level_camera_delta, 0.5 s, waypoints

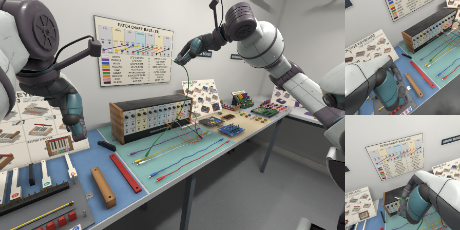R 21 35 649, -68 73 -12, -19 -1 98, 0, tips 25 45 133, 27 68 135, 9 56 78. L -214 213 344, 25 96 -9, 49 -21 -85, 8, tips 24 -38 133, 26 -79 135, 9 -55 93. Base. Camera 450, 3 36 93, 100 -7 0

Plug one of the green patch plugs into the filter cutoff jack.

R572596583507530489500t501508496i501493496m500499500 L501500500500500500499t500500500i499499500m500500500 B500500500
